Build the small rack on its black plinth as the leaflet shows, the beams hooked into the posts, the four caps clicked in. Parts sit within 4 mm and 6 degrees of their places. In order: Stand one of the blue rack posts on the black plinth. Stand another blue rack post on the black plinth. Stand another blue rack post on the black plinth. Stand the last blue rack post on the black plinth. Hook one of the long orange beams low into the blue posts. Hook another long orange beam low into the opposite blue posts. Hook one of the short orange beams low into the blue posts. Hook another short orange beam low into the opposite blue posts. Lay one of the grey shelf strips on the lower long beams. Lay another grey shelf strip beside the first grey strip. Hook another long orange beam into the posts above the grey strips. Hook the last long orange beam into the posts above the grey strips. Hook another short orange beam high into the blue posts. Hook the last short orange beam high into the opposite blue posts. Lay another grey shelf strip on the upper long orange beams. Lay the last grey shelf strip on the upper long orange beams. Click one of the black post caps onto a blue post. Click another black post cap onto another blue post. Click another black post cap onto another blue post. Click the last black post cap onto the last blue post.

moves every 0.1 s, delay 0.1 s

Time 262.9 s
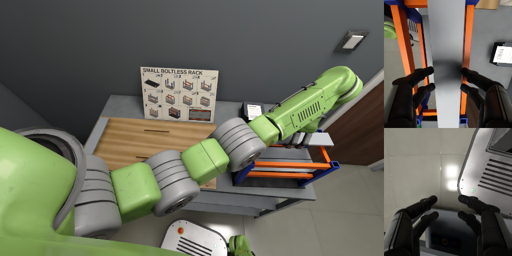C555 R562779240519598492402519502040t518472647i518528647m482528647r482472647e550649211 L592637330498600504507497600051t518532646i518465647m482467646r482533647e525587292 E520555

L500505498509501501500
L499505499508500501500
L499503500506500500500
L497501500503500500500i499512498m499514497r499486497
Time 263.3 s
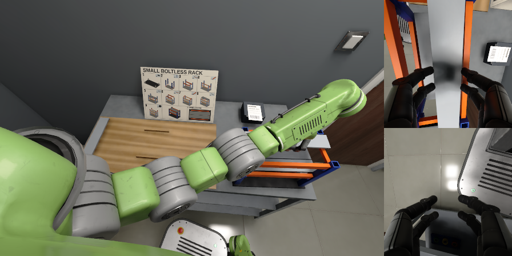C555 R562779240519598492402519502040t518472647i518528647m482528647r482472647e550649211 L592640331497599515508485599051t518532646i518465647m482467646r482533647e525591289 E520555

L496500500
L496499500
L496498499
L496500499500500499500
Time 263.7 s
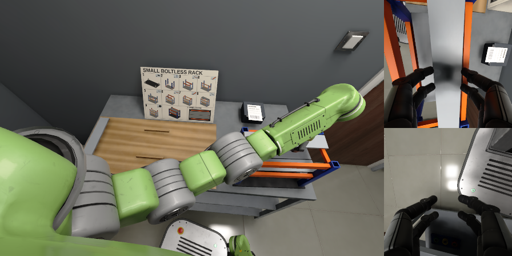C555 R562779240519598492402519502040t518472647i518528647m482528647r482472647e550649211 L591641331497599517508483598051t518532646i518465647m482467646r482533647e524592288 E520555

L497502499500500498500
L498502499
L499501499500500499500
L499500499500500499500i499512498m499514497r499486497
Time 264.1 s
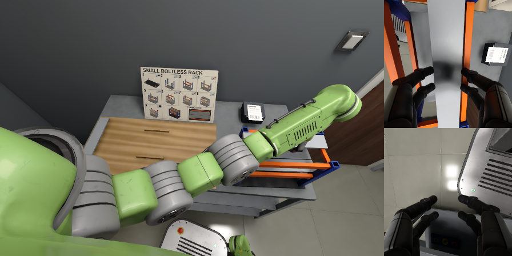C555 R562779240519598492402519502040t518472647i518528647m482528647r482472647e550649211 L591642331499599517508483598051t518532646i518465647m482467646r482533646e523594288 E520555

Li499512498m499514497r499486497
Li499512498m499514497r499486497
Li499512498m499514497r499486497
L498499499t500493498i499509498m499511498r499489498
Lt500498500i500503500m500504500r500496500
Lt500501500i500499500m500499500r500501500
Lt500502500i500499500m500499500
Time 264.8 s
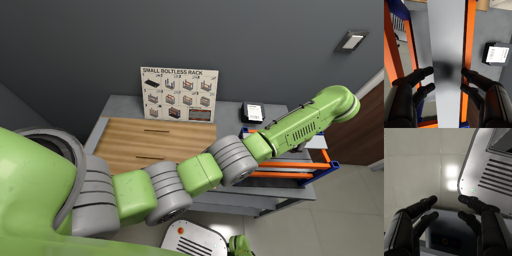C555 R562779240519598492402519502040t518472647i518528647m482528647r482472647e550649211 L591642331499599517508483598052t518532646i518464647m482466647r482534647e523595288 E520555

Lt500502500i500498500m500499500r500502500
Lt500503500i500498500m500498500r500503500
Lt500504500i500496500m500496500r500504500
Li500498500m500497500r500504500
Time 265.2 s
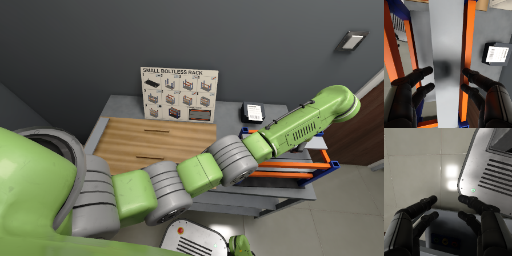C555 R562779240519598492402519502040t518472647i518528647m482528647r482472647e550649211 L591642331499599517508483598058t518536646i518462647m482464647r482536647e523595288 E520555

hold
hold
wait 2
L499492500
L499484500
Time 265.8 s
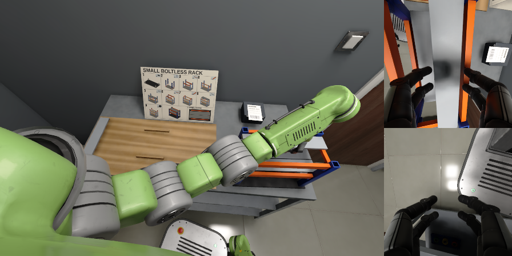C555 R562779240519598492402519502040t518472647i518528647m482528647r482472647e550649211 L591642331499599517508483598061t518537646i518461647m482462647r482538647e523594288 E520555

L497477501t500501500
L493477505500499500500i500500499
L485484517500496500500
L476495529499494500500
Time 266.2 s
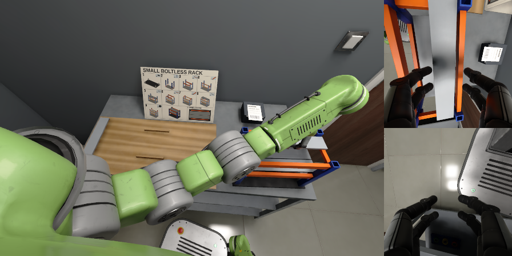C555 R562780240519598492402519502040t518472647i518528647m482528647r482472647e550649211 L590633333499599517506483598061t518538646i518461647m482462647r482538647e522590290 E520555

L467503539499492500500
L462507544499491500500
L458508545499490501500i500501500
L455508543499490501500
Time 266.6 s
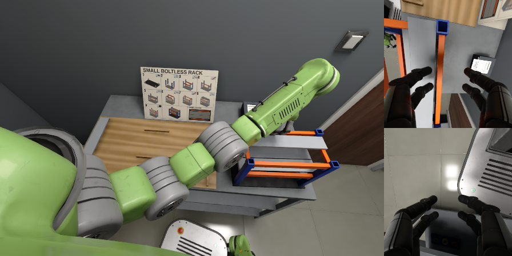C555 R562779240519598492402519502040t518472647i518528647m482528647r482472647e550649211 L575635351497599515494485599061t518538646i518461646m482462647r482538647e515592299 E520555

L454508540499490500500
L452508539499490500500
L449508537499490500500
L448508535499490500500
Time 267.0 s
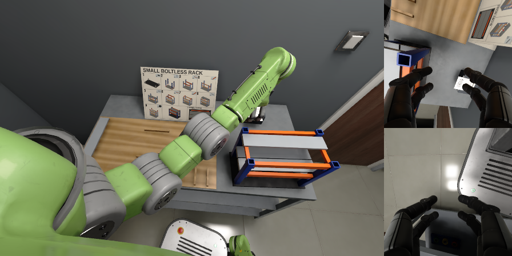C555 R562779240519598492402519502040t518472647i518528647m482528647r482472647e550649211 L555639369495599512479487597061t518538646i518462646m482462647r482538647e504596308 E520555

L446508532500490500500
L445508530500490501500e474504513
L444509527499490501500e474503513
L444508524499490500500e474505512
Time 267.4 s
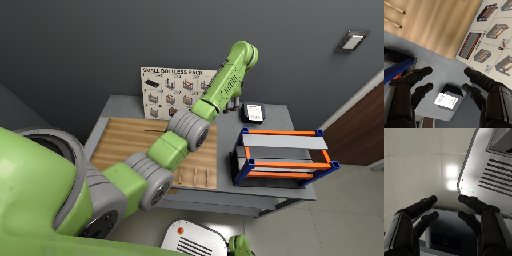C555 R563780240519598492402519502040t518472647i518528647m482528647r482472647e551649211 L532643383493599510464488593061t518538646i518462646m482462647r482538647e493598314 E520555

L442508521499490500500e473507510
L441508519499490500500e472506509
L440509516499489500500e472506508
L440508514500489500500e472506506
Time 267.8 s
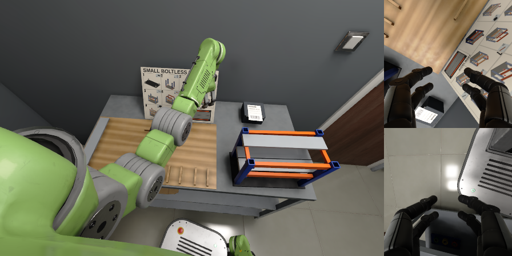C555 R563780240519598492402519502040t518472647i518528647m482528647r482472647e551649211 L506647392493600507450490586061t518538646i518462646m482462647r482538647e481601318 E520555

L439508510500490500500
L438508507499490500500
L438508504499490499500
L439508502499489499500
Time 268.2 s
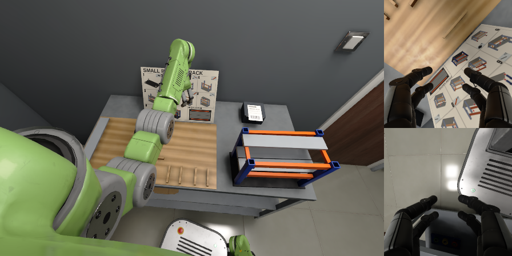C555 R563780240519598492402519502040t518472647i518528647m482528647r482472647e551649211 L480651396493600504437492578061t518538646i518462646m482462647r482538647e468604319 E520555

L438509499499489500500
L439508496500490500500
L439508492500489500500
L439508489499489500500
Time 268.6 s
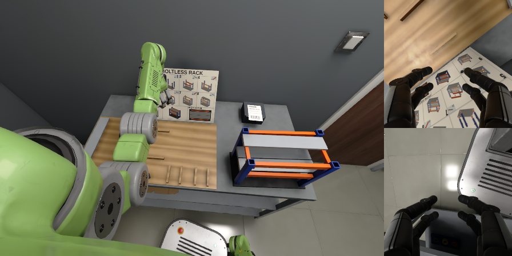C555 R563780240519598492402519502040t518472647i518528647m482528647r482472647e551649211 L453655396494600503426494566061t518538646i518462646m482462647r482538647e456607318 E520555

L440508486499489500500
L441508484500489499500
L442508481500490499500
L442508478500490500500
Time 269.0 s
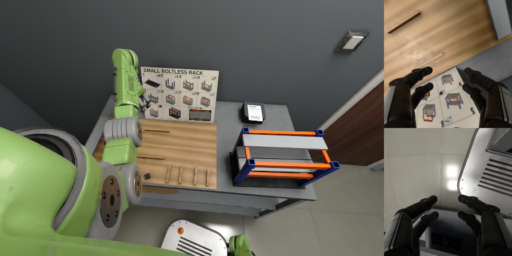C555 R563780240519598492402519502040t518472647i518528647m482528647r482472647e551649211 L426659390496600501415496553061t518538646i518462646m482462647r482538647e444610314 E520555

L444508475500489500500
L445509471499489499500
L447508469499489499500
L448508467500489500500
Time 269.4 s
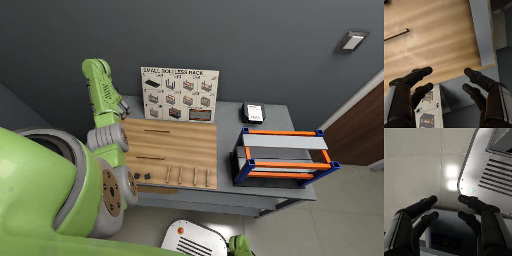C555 R563780240519598492402519502040t518472647i518528647m482528647r482472647e551649211 L401663379498600499408498539061t518538646i518462646m482462647r482538647e433612309 E520555

L450508464500489500500
L453508462500489499500
L456507461500489499500
L460507461500490500500
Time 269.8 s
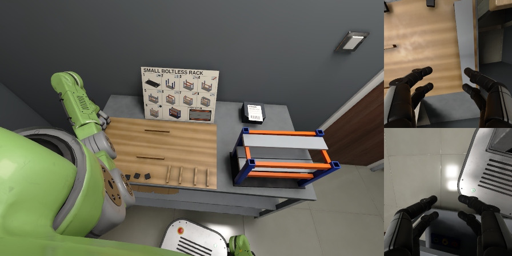C555 R563780240519598492402519502040t518472647i518528647m482528647r482472647e551649212 L380667363500600500403500522061t518538646i518462646m482462647r482538647e424615301 E520555

L467507465500491500500e487502484
Re500501498 L473507472500493500500e489500488
L483512485500495500500
L492517496500497500500
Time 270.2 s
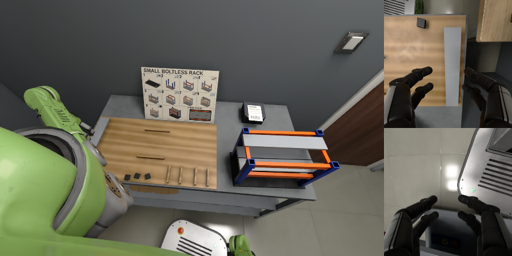C555 R563779240519598492402519502040t518472647i518528647m482528647r482472647e552649211 L366671350500600500401500510061t518538646i518462646m482462647r482538647e420616296 E520555

L497515503
L500511505
L501505503
L502501500
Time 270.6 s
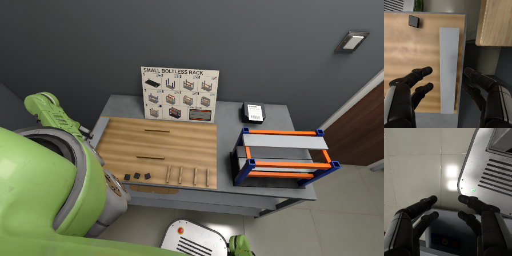C555 R563779240519598492402519502040t518472647i518528647m482528647r482472647e552649211 L365677351501600499400501509061t518538646i518462646m482462647r482538647e419617297 E520555

hold
hold
hold
hold
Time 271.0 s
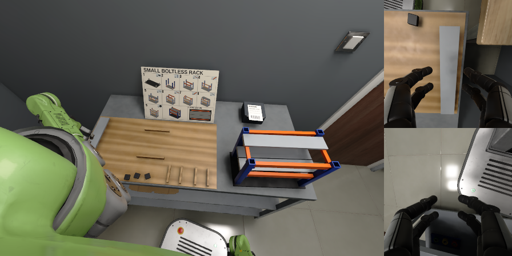C555 R563779240519598492402519502040t518472647i518528647m482528647r482472647e551649211 L365677351500600500400500509061t518538646i518462646m482462647r482538647e419617297 E520555

L501499499
L502499499
hold
hold
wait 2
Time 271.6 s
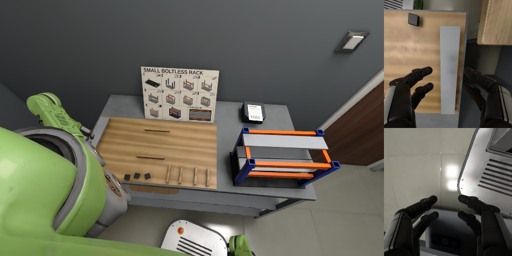C555 R563779240519598492402519502040t518472647i518528647m482528647r482472647e551649211 L365677351500600500400500509061t518538646i518462646m482462647r482538647e419617297 E520555

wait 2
L501504503
L501509507
L501514512
L501517516500499501500
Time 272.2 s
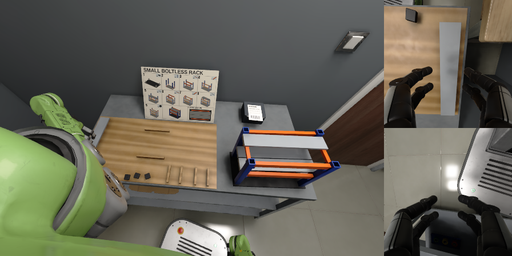C555 R563779240519598492402519502040t518472647i518528647m482528647r482472647e551649211 L365681355501600500400501509061t518538646i518462646m482462647r482538647e418617299 E520555

L501519517
L501518516
L501515512
L501514508
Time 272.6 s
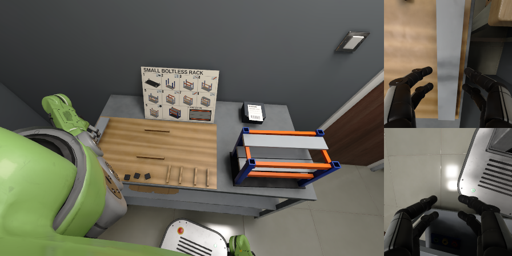C555 R563779240519598492402519502040t518472647i518528647m482528647r482472647e552649211 L365689361500600499400500508061t518538646i518462646m482462647r482538647e416615305 E520555

L501513504
L501512501
L501511499
L500508499
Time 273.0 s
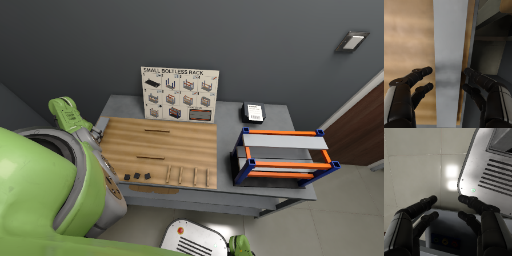C555 R563779240519598492402519502040t518472647i518528647m482528647r482472647e551649211 L365695363500600499400500508061t518538646i518462646m482462647r482538647e415614307 E520555

L500504499
hold
hold
hold
Lt500494500i500506500m500506500r500494500
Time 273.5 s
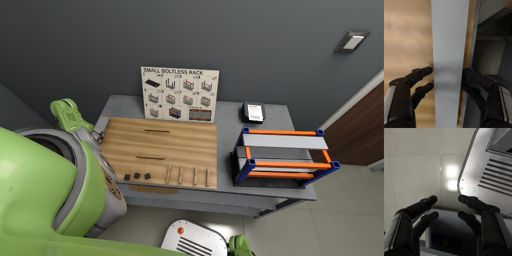C555 R563779240519598492402519502040t518472647i518528647m482528647r482472647e551649211 L365697363500600499400500508061t518538646i518462646m482462647r482538647e414614307 E520555

Lt500489500i500511500m500511500r500489500
Lt500497500i500505500m500505500r500495500
Lt500495499i500509498m500510498r500491498
Lt500492498i500514497m500514496r500487497
Lt500491498i500513497
L501495499m500513497
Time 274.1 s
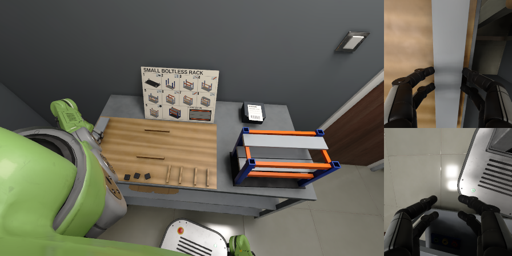C555 R563779240519598492402519502040t518472647i518528647m482528647r482472647e551649211 L365697363500600499400500508051t518534646i518467646m482467646r482533646e414614307 E520555

L501490499
L501483499
L500476499
L503470500500501500500
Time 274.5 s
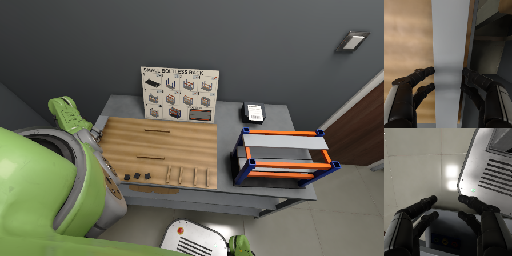C555 R563779240519598492402519502040t518472647i518528647m482528647r482472647e552649211 L366691363500600500400500508051t518534646i518467646m482467646r482533646e416614306 E520555

L508467501
L519468506500503500500
L532471513499506499500
L543475517498508499500
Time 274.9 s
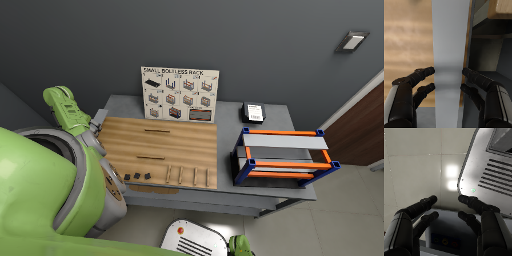C555 R563779240519598492402519502040t518472647i518528647m482528647r482472647e552649211 L373678366500600500401500513051t518534646i518467646m482467646r482533646e421614306 E520555

L548478518498508499500
L549480517498509498500
L550480516498509498500
L551481514498509499500
